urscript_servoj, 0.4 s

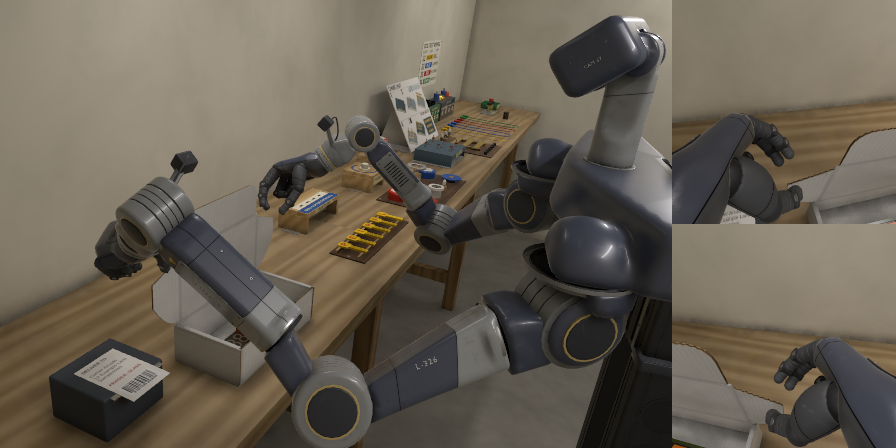R joints 43 61 -40 94 53 -83 52, 599 -204 1063, 18 59 -79, 95 -30 0, 30, tips 15 25 124, 24 69 125, 6 70 125, -10 40 66, -22 39 60. L joints 23 71 -24 59 60 -84 19, 671 156 1079, -6 -61 -79, -100 10 0, 30, tips 15 -24 124, 24 -69 125, 6 -69 125, -10 -40 66, -21 -39 60. Torso joints 539. Base. Camera 237 868 1495, 19 -91 -38, -97 -24 9
servoj([0.7487, 1.0652, -0.7038, 1.6360, 0.9173, -1.4487, 0.9045]) # right
rq_move(176) # right
set_thumb([0.015, 0.025, 0.124]) # right
set_index([0.024, 0.069, 0.125]) # right
set_middle([0.006, 0.070, 0.125]) # right
set_ring([-0.010, 0.040, 0.066]) # right
set_little([-0.022, 0.039, 0.060]) # right
servoj([0.3964, 1.2441, -0.4149, 1.0339, 1.0429, -1.4622, 0.3287]) # left
rq_move(175) # left
set_thumb([0.015, -0.024, 0.124]) # left
set_index([0.024, -0.069, 0.125]) # left
set_middle([0.006, -0.069, 0.125]) # left
set_ring([-0.010, -0.040, 0.066]) # left
set_little([-0.021, -0.039, 0.060]) # left
set_torso([0.539])
set_base([0.000, 0.000, 0.0000])

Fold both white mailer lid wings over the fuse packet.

rq_move(175) # right
set_thumb([0.015, 0.024, 0.124]) # right
set_ring([-0.011, 0.040, 0.066]) # right
set_little([-0.021, 0.039, 0.060]) # right
servoj([0.3899, 1.2032, -0.4228, 1.0557, 1.0285, -1.4397, 0.3273]) # left
set_middle([0.006, -0.070, 0.125]) # left
set_base([0.000, 0.000, 0.0001])
